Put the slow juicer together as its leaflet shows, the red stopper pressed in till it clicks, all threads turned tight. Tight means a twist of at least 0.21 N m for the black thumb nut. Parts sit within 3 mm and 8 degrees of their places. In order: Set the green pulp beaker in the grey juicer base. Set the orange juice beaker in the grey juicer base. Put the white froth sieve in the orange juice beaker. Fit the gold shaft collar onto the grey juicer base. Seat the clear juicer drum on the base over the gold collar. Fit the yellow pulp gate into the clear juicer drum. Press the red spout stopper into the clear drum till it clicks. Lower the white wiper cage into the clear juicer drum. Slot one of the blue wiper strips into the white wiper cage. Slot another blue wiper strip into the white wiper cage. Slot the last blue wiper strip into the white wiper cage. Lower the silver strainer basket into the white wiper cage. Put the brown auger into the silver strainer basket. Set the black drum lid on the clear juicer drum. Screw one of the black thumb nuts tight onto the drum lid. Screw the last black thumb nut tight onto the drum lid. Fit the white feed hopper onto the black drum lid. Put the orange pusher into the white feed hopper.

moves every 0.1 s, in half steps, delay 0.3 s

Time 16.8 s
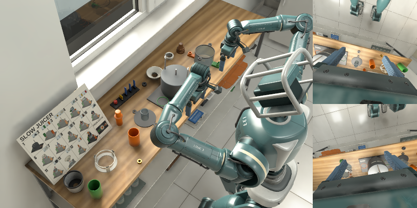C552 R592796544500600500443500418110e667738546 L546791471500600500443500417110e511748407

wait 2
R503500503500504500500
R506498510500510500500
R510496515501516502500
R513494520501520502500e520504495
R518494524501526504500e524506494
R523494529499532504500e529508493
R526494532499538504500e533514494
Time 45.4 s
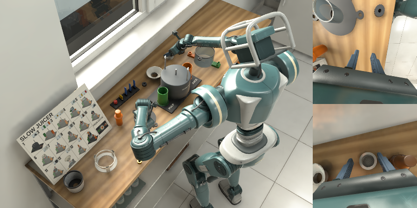C552 R523866641448577538560500580071e615802586 L489860480501600500562500421036e493779410

L486526423
L491514456
L497506481
hold
hold
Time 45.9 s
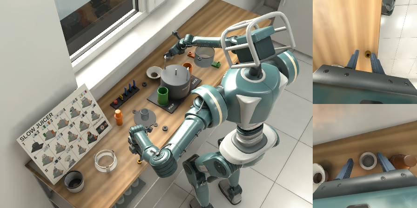C552 R524866641448577538560500580071e615802586 L483869453500600500562500421036e511777394

hold
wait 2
R501502502
R505506505
R505518505
R505528504
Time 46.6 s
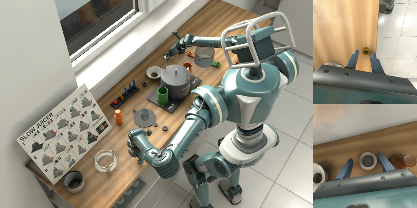C552 R524866641448577538560500580071e615802586 L482870449500600500562500421036e512777393

R502528501
R500522500502500501484
R498512499
hold
hold
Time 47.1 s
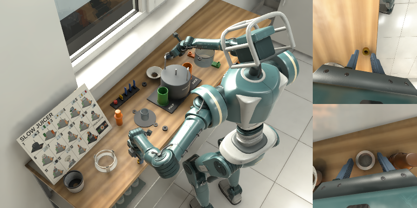C552 R525872642448577538560500580070e614804585 L482870449500600500562500421036e512777393

R500498500
R500488500500500500495
R502476499500498500500
R508454488500486500500
R514436471498470499500
R528424443498444499500 L500500500
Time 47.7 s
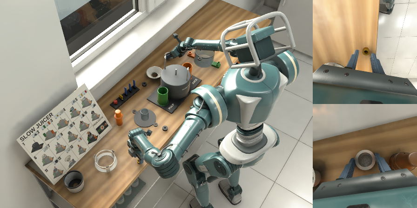C552 R524872642448576539560500580059e613805584 L482870449500600500562500421036e512777393

R539422417498420499500
R548418401500406500500
R554420395500400500500
R556428393498398499500
R560442396498398499500
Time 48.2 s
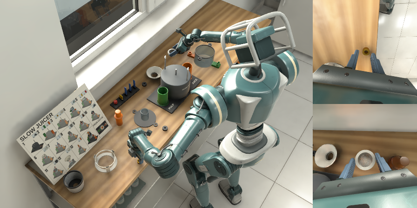C552 R530855631438577517526500597059e632798594 L482870449500600500562500421036e512777393

R558462404498404501500
R554480415498416501500
R539494440498440499500
R522500467498464499500
R508500486498484499500
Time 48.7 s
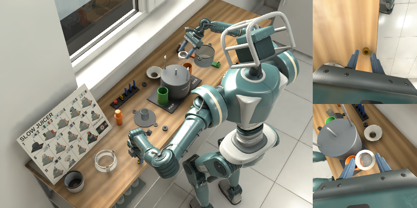C552 R545839605448577463441499581059e642795596 L482870449500600500562500421036e512777393

hold
R501500498
hold
hold
R499502498 L502506499
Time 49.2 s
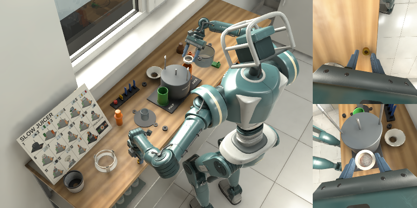C552 R550838596461576448420500560059e641795596 L482870450500600500562500421036e512777393

R498506493 L505512497
R496518491 L503520497
R496528491 L501524498
R497536495 L502522501
R498536499 L500514500
R500530500 L501508498
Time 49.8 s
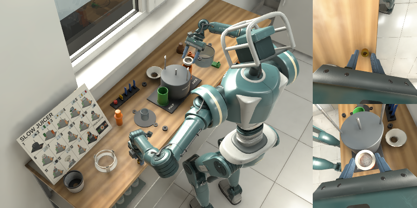C552 R550840594461576448420500560059e641796596 L483873449500600500562500422036e512777394

R500520500 L500502500
R500510500
R500506500
hold
hold
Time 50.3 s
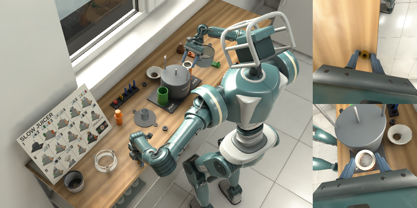C552 R549848594461576448420500560059e640800595 L483876449500600500562500422036e510777395

R500502500500500500510 L500500500500500500483
R500502500500500500508
hold
hold
R500496500 L500498500
R500484500 L500490500
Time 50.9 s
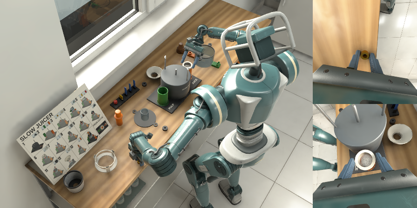C552 R549848594461576448420500560067e640801595 L483876449500600500562500421025e510777395

R500472500 L503478505500500500495e513502491
R502470501 L510458524e510506492
R503474505502496499500 L518440548
R511486522510484492500 L530430579
R521500543522470487460 L540428602
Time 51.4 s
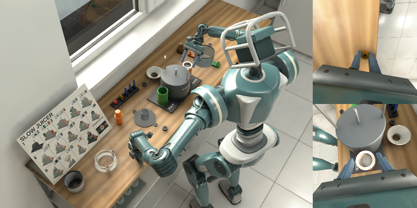C552 R549846594461576448420500560067e640799595 L483874449500600500562500421023e511777394

R534510574538450483460 L545428614
R544516597551434481460 L547426617
R546524610558428485460 L546426619501500498500
R543534614560428492467 L546428619
R535538599552438498500 L547426617
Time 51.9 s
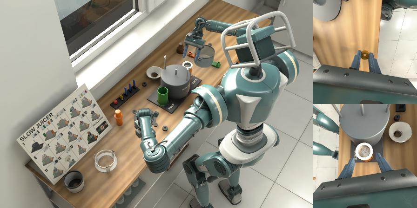C552 R554843603478587455409498541058e633792595 L492856471499600500562500422023e502778401

R525532575541452501500 L547428617
R513520543524472503500 L547436617e449468646
R505508518 L546448619500500500500e465462650
R501502504502498501500 L546468619e482468649
L547486617e497478640
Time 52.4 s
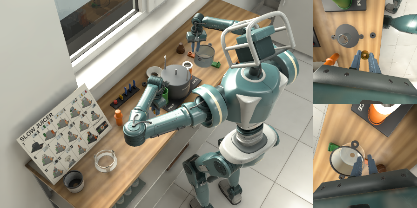C552 R564851629501600495402500482016e629787595 L504836502500600500562500422023e481777432

R499500498 L547496617
L546498619
L548500619
L547502617
L544502612
